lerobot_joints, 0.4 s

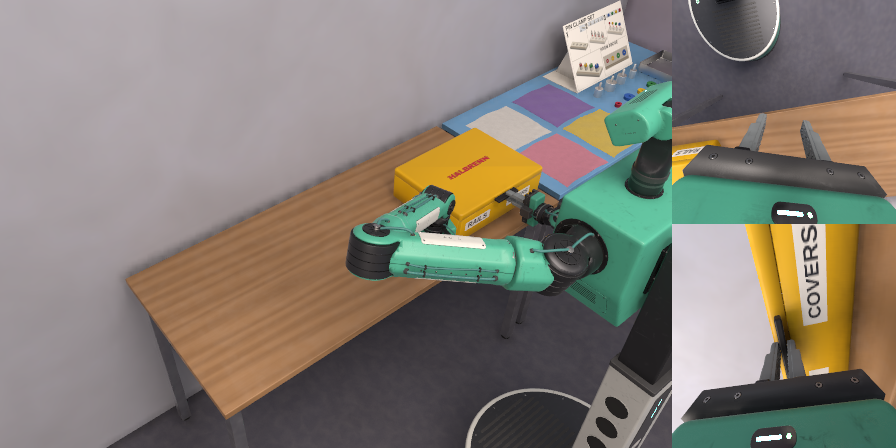R joints 46 55 -102 109 -52 -70 33, 566 -277 114, 100 2 -10, -10 0 -100, 11. L joints 110 57 -123 132 87 -70 52, 423 250 255, 0 0 -100, 35 94 0, 51. Torso joints 757. Base. Camera -413 1201 1519, 59 -45 -67, -61 -79 -1
{"right_j1.pos": 46.1, "right_j2.pos": 55.0, "right_j3.pos": -101.8, "right_j4.pos": 109.1, "right_j5.pos": -52.3, "right_j6.pos": -69.8, "right_j7.pos": 32.7, "right_grip.pos": 10, "left_j1.pos": 110.3, "left_j2.pos": 56.9, "left_j3.pos": -123.4, "left_j4.pos": 131.5, "left_j5.pos": 87.3, "left_j6.pos": -70.4, "left_j7.pos": 51.7, "left_grip.pos": 46, "t1.pos": 756.9, "forward.pos": 0.0, "left.pos": 0.0, "turn_left.pos": 0.0}

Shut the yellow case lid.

{"right_j1.pos": 46.3, "right_j2.pos": 55.3, "right_j3.pos": -101.7, "right_j4.pos": 109.8, "right_j5.pos": -51.0, "right_j6.pos": -69.2, "right_j7.pos": 32.1, "right_grip.pos": 27, "left_j1.pos": 110.4, "left_j2.pos": 57.1, "left_j3.pos": -123.3, "left_j4.pos": 131.7, "left_j5.pos": 87.3, "left_j6.pos": -70.5, "left_j7.pos": 51.8, "left_grip.pos": 46, "t1.pos": 756.6, "forward.pos": -0.1, "left.pos": 0.0, "turn_left.pos": 0.0}
